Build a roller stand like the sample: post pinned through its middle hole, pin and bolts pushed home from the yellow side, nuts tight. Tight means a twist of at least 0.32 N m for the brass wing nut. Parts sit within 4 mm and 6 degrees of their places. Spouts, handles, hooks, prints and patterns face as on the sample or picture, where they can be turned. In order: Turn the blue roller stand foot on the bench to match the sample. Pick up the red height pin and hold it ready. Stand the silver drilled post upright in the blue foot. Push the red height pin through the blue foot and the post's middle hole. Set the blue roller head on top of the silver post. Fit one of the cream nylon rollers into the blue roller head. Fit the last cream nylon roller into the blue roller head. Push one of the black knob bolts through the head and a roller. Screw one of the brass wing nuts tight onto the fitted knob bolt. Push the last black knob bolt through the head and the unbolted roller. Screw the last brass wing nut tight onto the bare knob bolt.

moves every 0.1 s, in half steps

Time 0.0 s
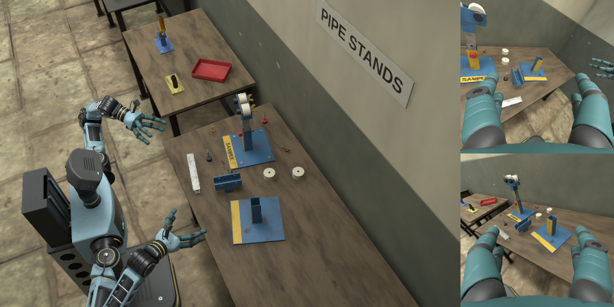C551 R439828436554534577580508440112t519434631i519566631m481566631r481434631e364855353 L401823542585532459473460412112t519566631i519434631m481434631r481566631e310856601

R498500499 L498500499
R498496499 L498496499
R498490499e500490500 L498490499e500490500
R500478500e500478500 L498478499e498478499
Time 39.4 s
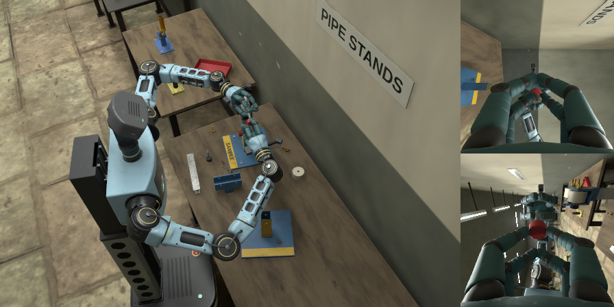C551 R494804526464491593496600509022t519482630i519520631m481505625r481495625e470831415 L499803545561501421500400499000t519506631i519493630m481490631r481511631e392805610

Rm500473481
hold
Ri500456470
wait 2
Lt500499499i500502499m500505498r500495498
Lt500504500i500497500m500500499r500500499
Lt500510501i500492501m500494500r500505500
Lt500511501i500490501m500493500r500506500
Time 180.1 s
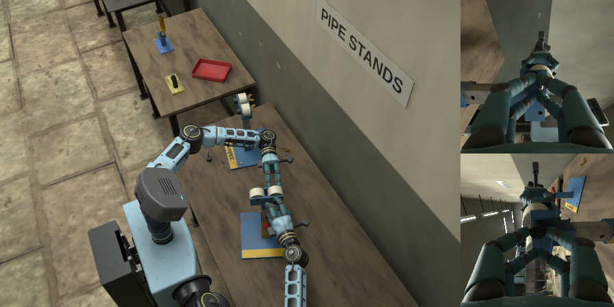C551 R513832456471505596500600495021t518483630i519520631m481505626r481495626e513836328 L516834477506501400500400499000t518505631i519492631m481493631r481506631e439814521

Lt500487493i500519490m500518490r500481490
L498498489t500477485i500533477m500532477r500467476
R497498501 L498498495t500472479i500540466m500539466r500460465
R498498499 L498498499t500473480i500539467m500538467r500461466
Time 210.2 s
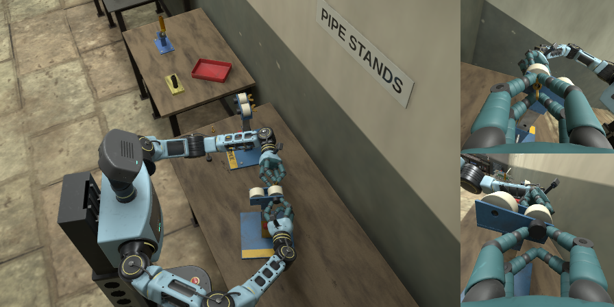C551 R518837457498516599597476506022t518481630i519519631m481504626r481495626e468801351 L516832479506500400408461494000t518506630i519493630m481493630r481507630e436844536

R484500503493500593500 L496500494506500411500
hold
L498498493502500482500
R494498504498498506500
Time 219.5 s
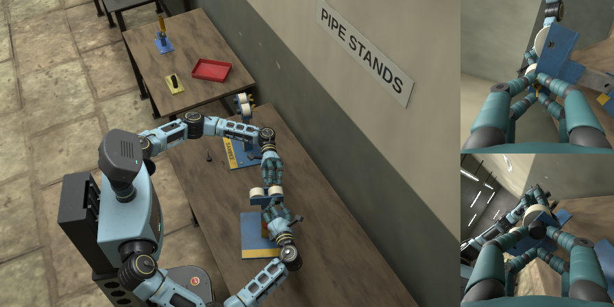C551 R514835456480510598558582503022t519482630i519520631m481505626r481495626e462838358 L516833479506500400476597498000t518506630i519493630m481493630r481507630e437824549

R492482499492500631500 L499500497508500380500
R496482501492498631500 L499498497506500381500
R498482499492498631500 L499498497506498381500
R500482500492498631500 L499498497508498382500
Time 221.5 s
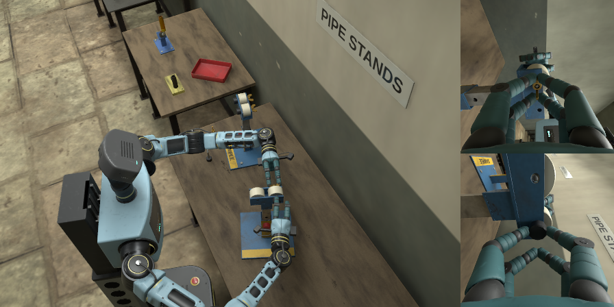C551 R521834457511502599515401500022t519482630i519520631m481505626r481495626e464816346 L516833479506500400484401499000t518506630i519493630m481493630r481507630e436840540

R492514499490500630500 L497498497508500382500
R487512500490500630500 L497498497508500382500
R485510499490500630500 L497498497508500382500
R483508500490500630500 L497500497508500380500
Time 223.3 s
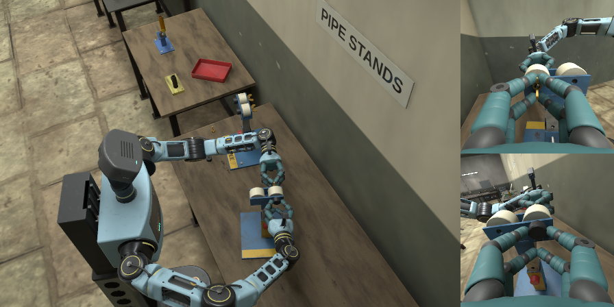C551 R516837456491517598598517506025t519480630i519521631m481507626r481494626e469797354 L516833478506500400400504494000t518507630i519493630m481493630r481507630e437845534

Rt500494500i500506500m500510502r500490502
Rt500493500i500506500m500513503r500486503
Rt500495501i500502500m500514504r500486504
R496498499t500499500m500510503r500489503 L496498499
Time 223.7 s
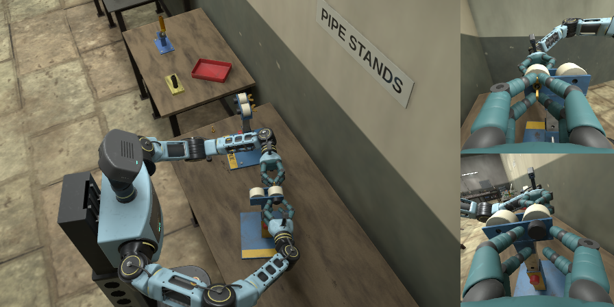C551 R516837456491517598598517506038t519473631i519527631m481518629r481482629e469797354 L516833478506500400400504494000t518507630i519493630m481493630r481507630e437845534

Rt500501500m500507502
R497500497r500496501
Rm500503501
R497500497
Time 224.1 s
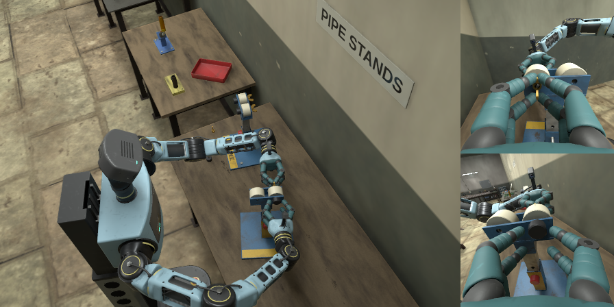C551 R516837456491517598598517506036t519474631i519526631m481525631r481475631e469797354 L516833478506500400400504494000t518507630i519493630m481493630r481507630e436845534

R499498497500500487500 L498498499498500516500i500538468m500539465
R503498497503500455500 L498498499496500554500
R509498499506500422500r500499500 L498498499493500593500
R511498500507500401500 L498498499493500616500
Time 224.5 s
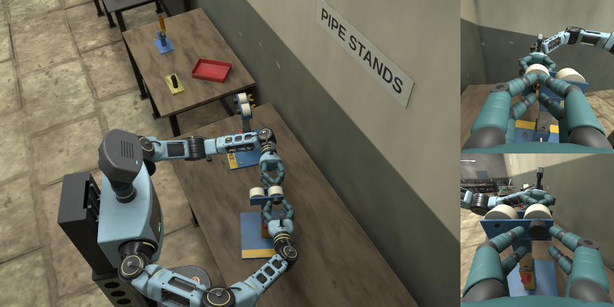C551 R517837456495517598600496506036t519474631i519526631m481526631r481475631e468799352 L516833478506499400402479494000t518506630i519493630m481493630r481507630e436845535

R513496500505500394500e491532482 L498498499492500626500e502490507
R511494500506500392500e491534484 L497498501492498626500e501480522
R511490500506500392500 L497498501491498628500
R508490501506500392500 L497498501491500628500
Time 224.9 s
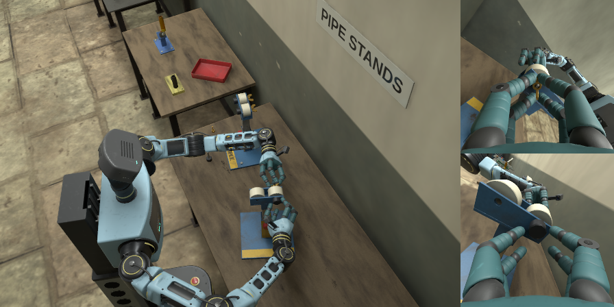C551 R520836456505514599578437505036t519474631i519526631m481526631r481474631e467805348 L516833478507500400443418496000t518506630i519493630m481493630r481507630e436842538

R507488498506500392500 L498498499491500628500
R504486499506500392500 L500498500492500626500
R503484499508500393500 L498498499492500626500
R501484498509500391500 L498498499491500628500
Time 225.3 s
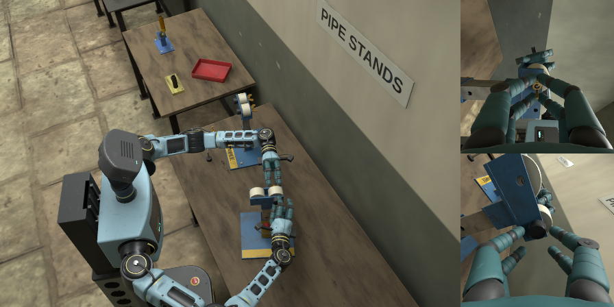C551 R521834456511505599525403502036t519474631i519526631m481526631r481474631e464814346 L516833478506500400515401501000t518506630i519493630m481493630r481507630e436839541

R499484497509500391500 L498500499491500628500
R496484499507500390500 L498500499491500628500
R494486500506500392500 L497498501491500628500
R490486499508500393500 L497498501493500629500
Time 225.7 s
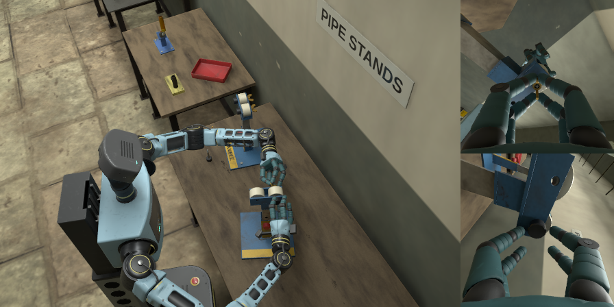C551 R521831456510494599461408498036t519474631i519526631m481526631r481474631e462823347 L516833478507499400579439506000t518506630i519493630m481493630r481507630e436836543

R487488500508500393500 L496498499491500628500
R485488499508500393500 L496500499492500626500
R488492498506502405500 L498500499493500612500
R492494499505500438500 L497498501496500573500
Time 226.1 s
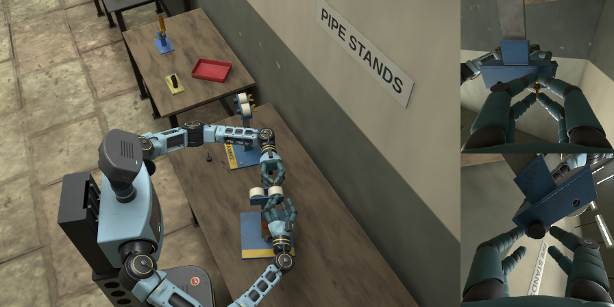C551 R519829456503485599415448495036t519474631i519526631m481526631r481474631e461830349 L516833478507500400599509507000t518506630i519493630m481493630r481507630e436833546

hold
R496498501501500492500 L498498499499500510500
hold
hold
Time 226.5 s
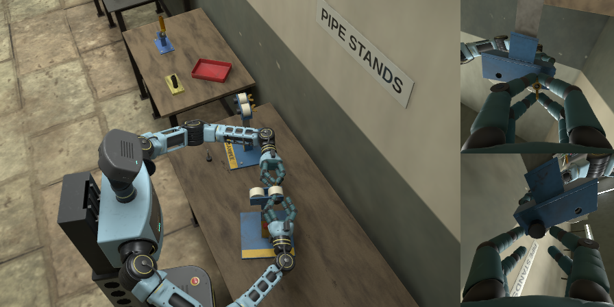C551 R519829456501484599409460495036t519474631i519526631m481526631r481474631e461831350 L516833478507500400597524507000t518506630i519493630m481493630r481507630e436832546

Rt500503500i500497500m500496500r500503500
Rt500511500i500488500m500488500r500511500
Rt500511500i500488500m500488500r500511500
Rt500511500i500488500m500489500r500511500
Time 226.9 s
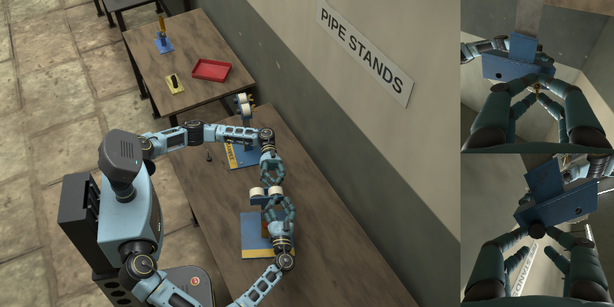C551 R519829456501484599409459495025t519480631i519521632m481517631r481482631e461831350 L516833478507500400597524506000t518506630i519493630m481493630r481507630e437832546

Rt500498500i500501499m500494500r500505500
Rr500505500
Rt500513495i500481493m500487494r500512495
Rt500526489i500464483m500472483r500527484
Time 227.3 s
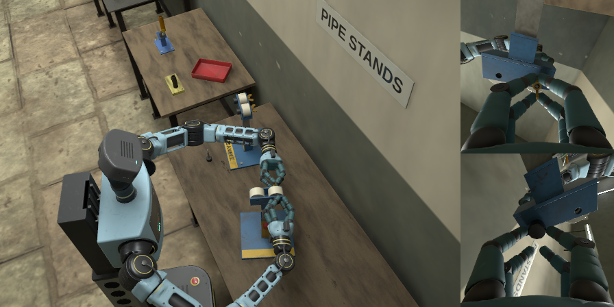C551 R519829456501484599409459495025t519480631i519520631m481509630r481490630e461831350 L516833478507500400597524506000t518506630i519493630m481493630r481507630e437832546

Rt500534482i500454470m500463471r500536472
Ri500454469m500468474 Lt501477486i499538468r499460463
Rr500531476
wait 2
R503502499497500544500 L496498499501500473500
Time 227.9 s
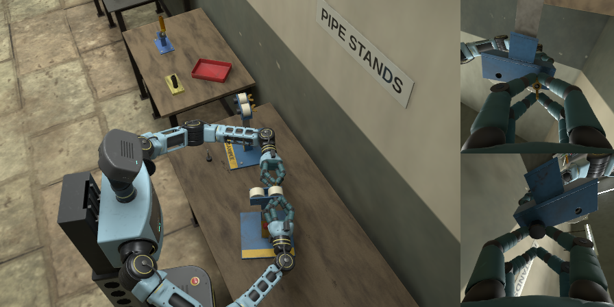C551 R519829456501484599409459495022t519482631i519519631m481504628r481495628e461831350 L516833478507500400597524506000t519506630i519493630m481493630r481507630e437832546

R506506500495500587500 L496498499504500446500
R508510501492500618500e509454482 L497498497505500425500
R506512500491500628500 L499498497505500419500
R504514501492500631500 L499498497506500417500
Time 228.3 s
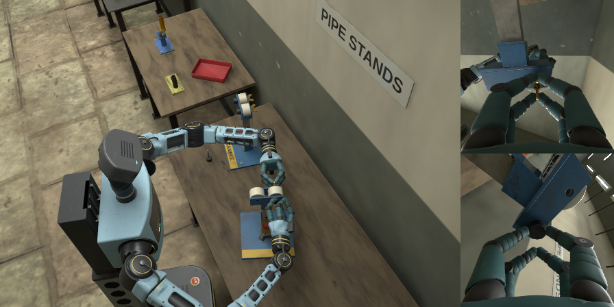C551 R520831456508491599446416497022t519482631i519519631m481504628r481495628e462825347 L516833478506500400599488506000t519506630i519493630m481494630r481507630e437834545

R502514501492502633500 L498498495506500417500
R499514502492502633500 L497498497506498417500
R496514501490500632500 L497498497506498417500
R491514501490500630500 L499498497506498417500
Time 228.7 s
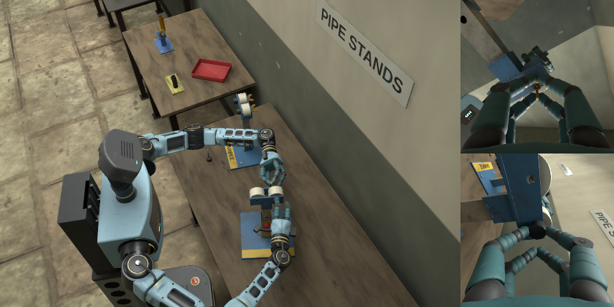C551 R521834456511503599522402501022t519482631i519519631m481504628r481495628e464815346 L516833478506500400582442506000t519506630i519493630m481493630r481507630e436836543

R489512500490500624500 L499498496505500419500
R491508501492500588500 L499498496505500419500
R494504500496500547500 L499500497506500422500
L499500497506498424500
